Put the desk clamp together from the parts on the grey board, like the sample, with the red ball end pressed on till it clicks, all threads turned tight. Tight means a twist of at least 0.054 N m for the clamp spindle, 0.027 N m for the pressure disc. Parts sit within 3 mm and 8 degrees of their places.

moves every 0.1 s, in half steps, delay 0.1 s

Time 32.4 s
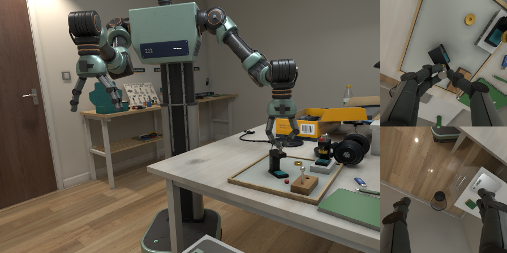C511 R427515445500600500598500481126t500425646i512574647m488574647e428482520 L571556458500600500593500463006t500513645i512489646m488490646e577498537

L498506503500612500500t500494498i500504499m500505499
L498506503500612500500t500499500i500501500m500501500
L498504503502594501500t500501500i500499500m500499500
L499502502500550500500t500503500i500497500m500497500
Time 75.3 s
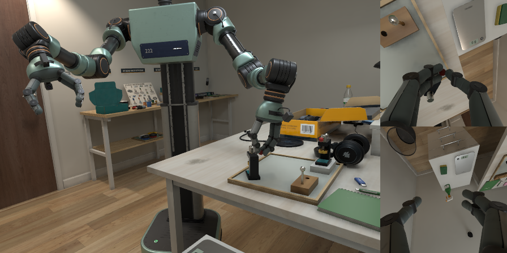C511 R413509415547575453578490562076t500448646i512541643m488541643e403482520 L547553441472596500409473470004t500511645i512491647m488490646e562499521

R467470481471492497500t500509495i500489489m500489489 L393432492474558543500
R484484492485498497500t500509491i500490494m500490494 L393434495472554544500
Rt500510488i500490498m500490498 L393436495466554545500
R501498503500500500500t500512488i500494500m500494500 L395438493462550544500
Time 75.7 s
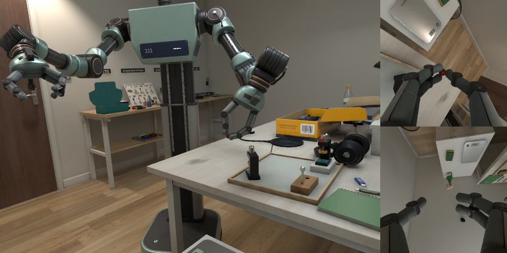C511 R407503411552564443574500567051t500460640i512528631m488528631e396481521 L523539439444583500419444516004t500511645i512491647m488490646e559499519

Rt500510492i500495500m500495500 L390438493459548545500
Rt500508496i500495500m500495500 L393442495455544543500
Rt500506499i500496500m500496500 L393444495450542544500
Rt500505500 L396446494446538546500
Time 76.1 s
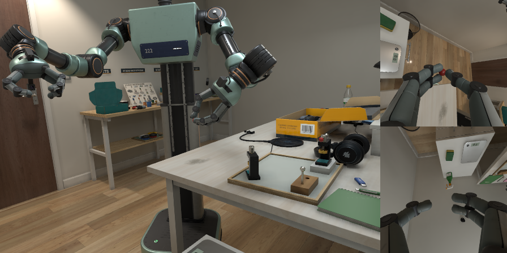C511 R408504411552564443574500567032t500472630i512521631m488521631e396481520 L499526437420560501453436560004t500511645i512491647m488490646e552499516

Rt500505500i500500499m500500499 L403450494446532546500
Rt500506498i500497499m500497499 L407454496442528545500
Rt500503500i500499500m500499500 L414458496440522544500
Rt500503498i500497499m500497499 L423464497439518546500
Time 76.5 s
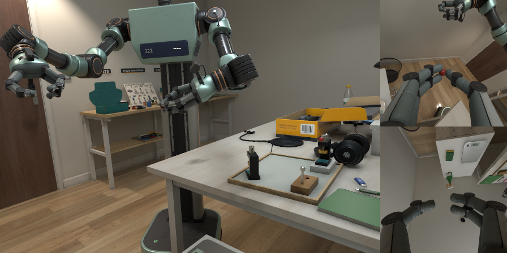C511 R408504411552564443574500567024t500478629i512518630m488518630e396481521 L478515436405531503489458590004t500511645i512491647m488490646e542500514

Rt500507497i500494498m500494498 L437470497441514543500
Rt500501500i500501500m500501500 L460480500451508535500
L480490501465502525500
L494496501481500514500
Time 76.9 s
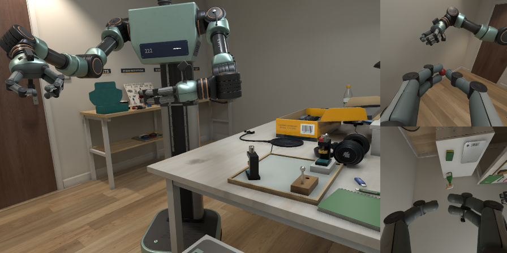C511 R407504411552564443574500567017t500482628i512516629m488516629e396481521 L466509435400504505505494600004t500511645i512491647m488490646e533499511

Rt500499501
hold
hold
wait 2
R501494506 L502500504
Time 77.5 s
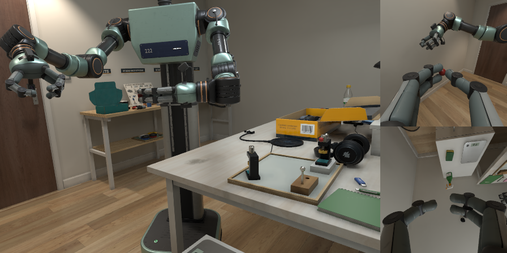C511 R408504411552564443574500567022t500480629i512518630m488518630e396481521 L466509434400500505505500600004t500511645i512491647m488490646e532498511

hold
hold
hold
hold
B501498503
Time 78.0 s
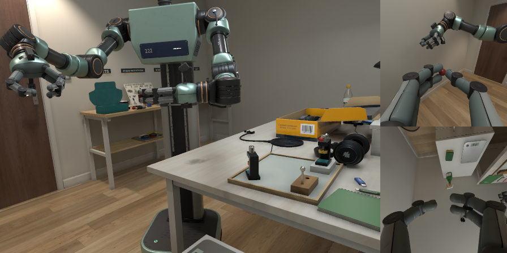C511 R408503411552564443574500567022t500480629i512518630m488518630e396481521 L466509435400500505505500600004t500511645i512491647m488490646e532499511

B502494509
B503490517
B504485524
B505481530
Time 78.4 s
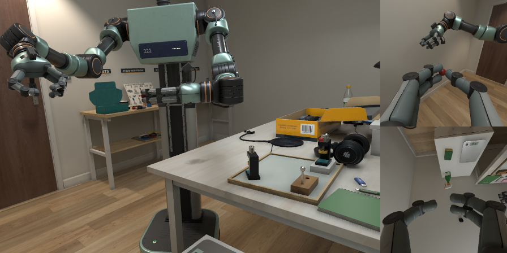C511 R411503409553564445572500570022t500480629i512518630m488518630e396481518 L469509434400500501501500600004t500511645i512491647m488490646e532498512

B507478536
B508474543
B509471548
B510468553
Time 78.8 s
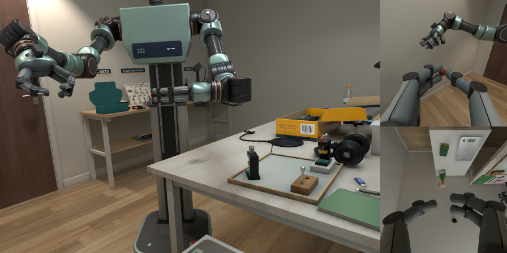C511 R422503401560564452563500578022t500480629i512518630m488518630e394481509 L477509433401500489489500599004t500511645i512491647m488490646e531498517

B512465558
B513461565
B514459568
B515456572
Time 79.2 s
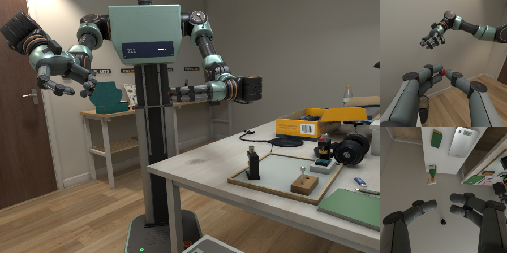C511 R442503391567564464548500588022t500480629i512518630m488518630e394481493 L489509433404500471471500596004t500511645i512491647m488490646e527498525

B516455574
B516452579
B517452581
B518450583
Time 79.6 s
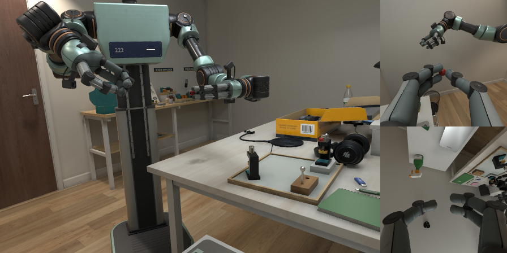C511 R467503385574564480526500596022t500480629i512518630m488518630e398481473 L504509436413500450450500587004t500511645i512491647m488490646e520498534

B518450583
B517450583
B518450584
B518449585
